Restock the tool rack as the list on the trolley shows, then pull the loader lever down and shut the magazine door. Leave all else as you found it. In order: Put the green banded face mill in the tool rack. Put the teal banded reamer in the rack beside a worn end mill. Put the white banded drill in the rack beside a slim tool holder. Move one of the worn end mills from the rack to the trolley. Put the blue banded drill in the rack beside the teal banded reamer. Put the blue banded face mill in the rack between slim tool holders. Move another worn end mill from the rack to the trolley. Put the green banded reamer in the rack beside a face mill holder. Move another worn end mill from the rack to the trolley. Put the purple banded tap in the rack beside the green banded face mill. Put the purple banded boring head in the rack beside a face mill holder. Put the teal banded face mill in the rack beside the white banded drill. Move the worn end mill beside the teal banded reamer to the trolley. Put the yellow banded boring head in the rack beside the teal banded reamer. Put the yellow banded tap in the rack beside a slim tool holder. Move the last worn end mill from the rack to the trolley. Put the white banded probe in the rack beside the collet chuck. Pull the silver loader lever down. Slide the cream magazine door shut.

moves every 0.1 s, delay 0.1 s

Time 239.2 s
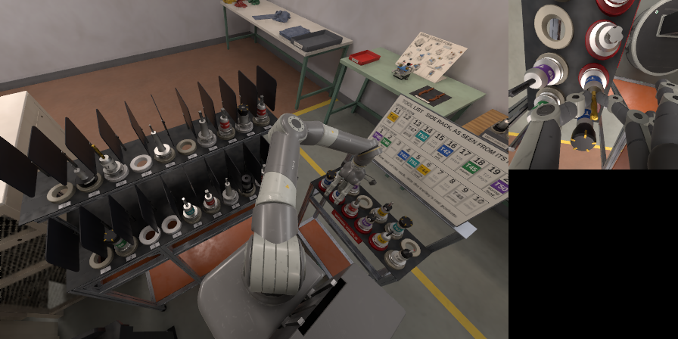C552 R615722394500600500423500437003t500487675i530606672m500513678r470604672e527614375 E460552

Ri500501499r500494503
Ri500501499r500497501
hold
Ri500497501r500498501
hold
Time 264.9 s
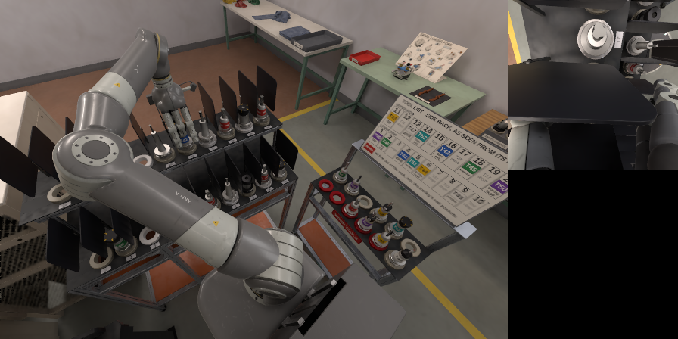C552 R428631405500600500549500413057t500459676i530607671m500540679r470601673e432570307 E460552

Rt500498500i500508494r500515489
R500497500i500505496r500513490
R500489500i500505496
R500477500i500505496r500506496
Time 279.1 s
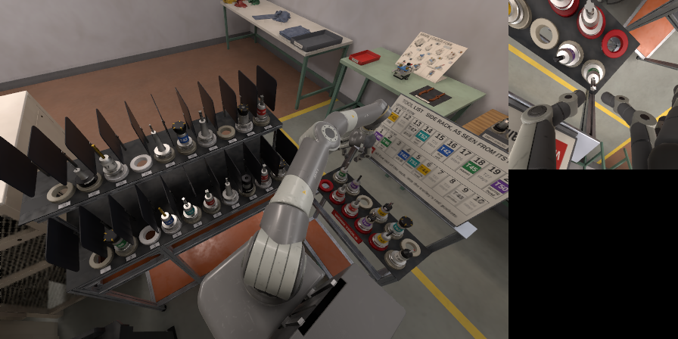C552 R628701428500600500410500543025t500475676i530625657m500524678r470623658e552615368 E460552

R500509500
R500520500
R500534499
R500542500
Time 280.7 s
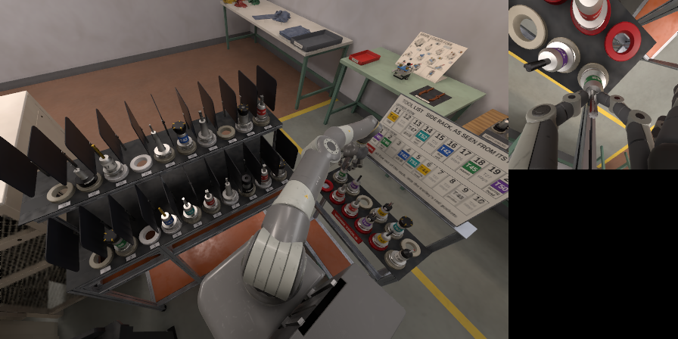C552 R628721428500600500410500543011t500481676i530625657m500515678r470622659e556628365 E460552

Rt500504500m500501500
Rt500508497i500497503m500485494r500501499
Rt500516492i500493506m500470485r500498502
Rt500523488i500493506m500460477r500494505
Rt500523488i500492506m500462478r500492507
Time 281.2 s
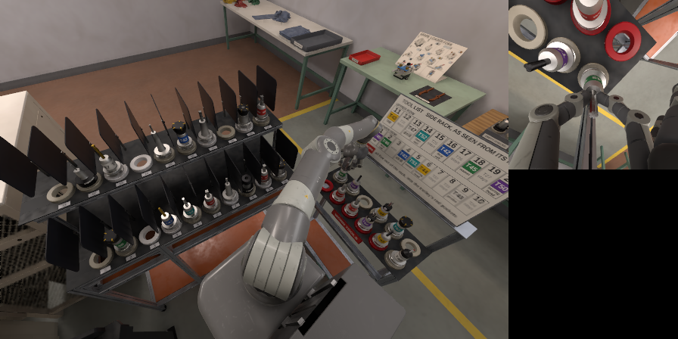C552 R628721428500600500410500543006t500484675i530622659m500514678r470621660e556628365 E460552

Rt500524488i500492506r500491506
R500499499i500492506r500493505
Ri500492505r500493505
Ri500492505r500492505
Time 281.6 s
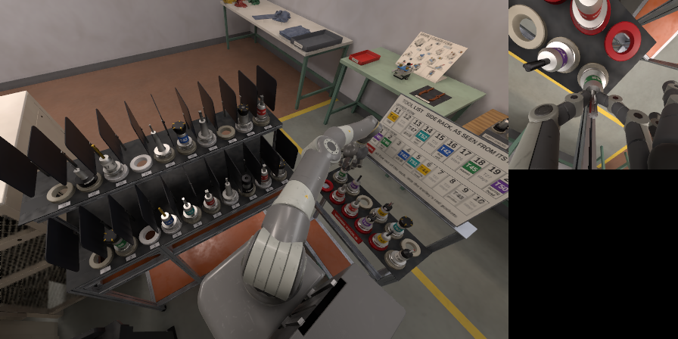C552 R628722428500600500410500543005t500484675i530613666m500513677r470611668e556628365 E460552

Ri500492505r500495503
Ri500492505r500499500
Ri500492504r500498501
hold
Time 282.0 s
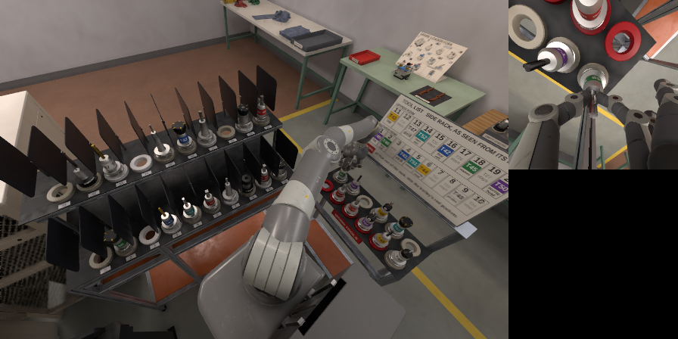C552 R628722428500600500410500543005t500484675i530603672m500513677r470604672e556628365 E460552

Rr500495502
Ri500496501
Rr500497501
Ri500498501r500495502
R500497499
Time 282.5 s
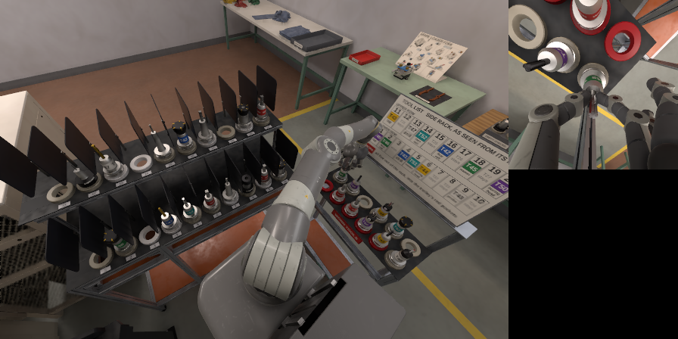C552 R628722428500600500410500543005t500484675i530594676m500513677r470599674e556628365 E460552

R500494499
R500489499
R500482500
R500473501
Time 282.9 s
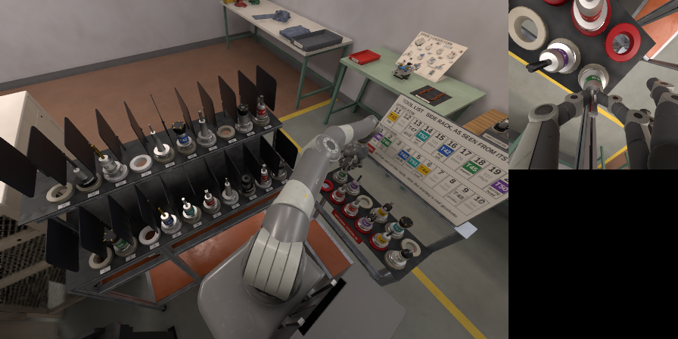C552 R628720427499600500410500543005t500484675i530595676m500513677r470595676e555627365 E460552

R499463500
R499456500
R499453500
R497453498500499500500
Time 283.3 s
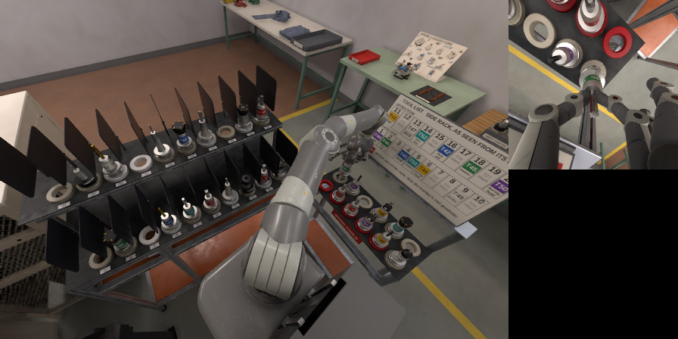C552 R628706428500600500410500543005t500484675i530595676m500513678r470595676e552619367 E460552

R494453496500496500500
R487454492499491500500
R481455489499486500500
R480457488500485500500e469473506
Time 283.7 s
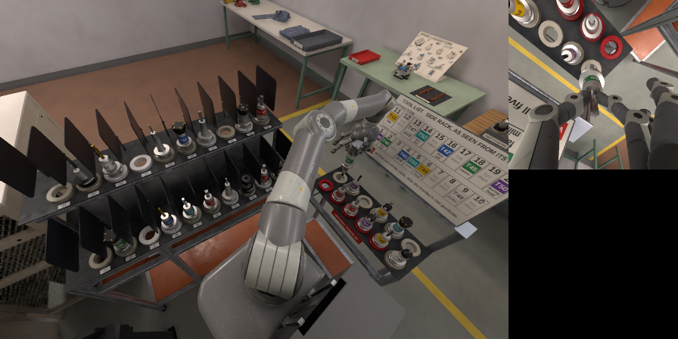C552 R624687426500600500406500534005t500484675i530595676m500512678r470595676e545606369 E460552

R481461489500486500500e472476503
R484467491499488500500e480478500
R488472492499490500500e486482499
R491479494499493500500e490487499
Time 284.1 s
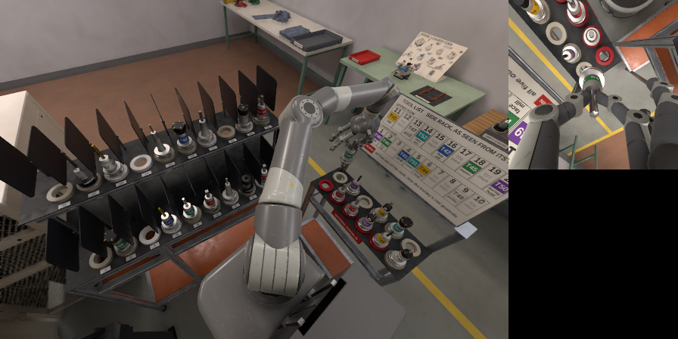C552 R617673422500600501401500514005t500484675i530595676m500512678r470595676e533595371 E460552

R494485495499495500500e494492499
R497490498e499495499
Re500498499
hold
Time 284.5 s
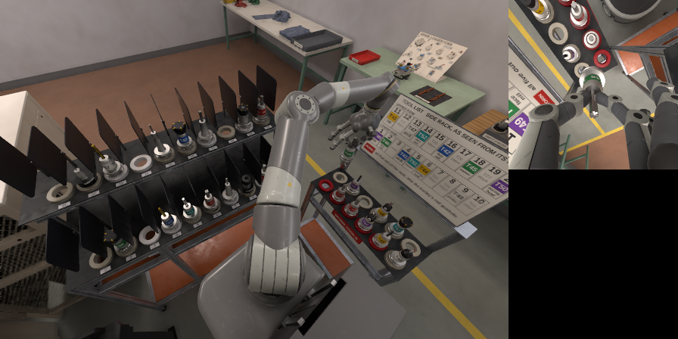C552 R615669421500600500400500508005t500484675i530595676m500512678r470595676e530592370 E460552

R499496499
hold
hold
R499495498
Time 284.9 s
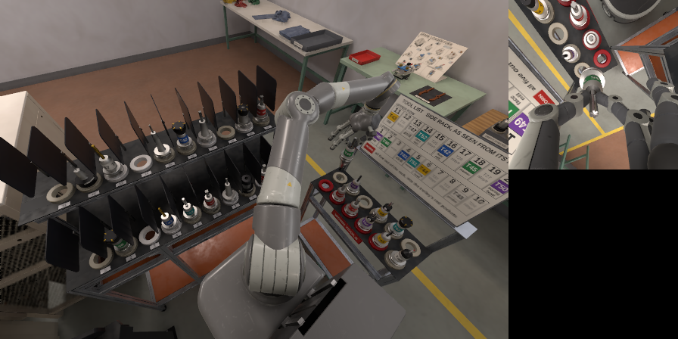C552 R615669421500600500400500508005t500484675i530595676m500512678r470595676e530592370 E460552

R499495498
hold
hold
R497491498500498499500
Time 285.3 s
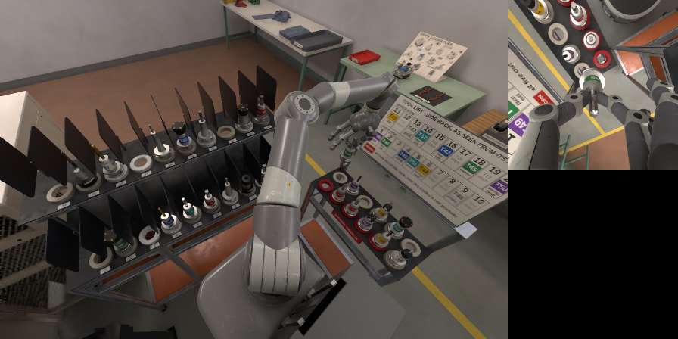C552 R614669420500600500400500508005t500484675i530595676m500512678r470595676e529592370 E460552

R494486496500496499500
R491479495500494500500
R488474493500492500500
R486468491500489500500
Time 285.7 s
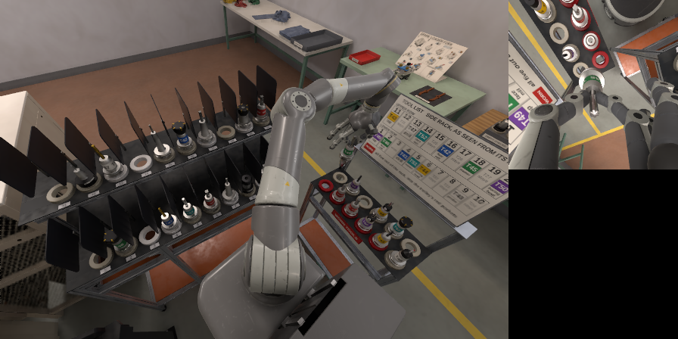C552 R612664419500600500400500501005t500484675i530595676m500512678r470595676e527589370 E460552

R483464489500487500500
R479457487500484500500
R476451486499482500500
R474446485499480500500
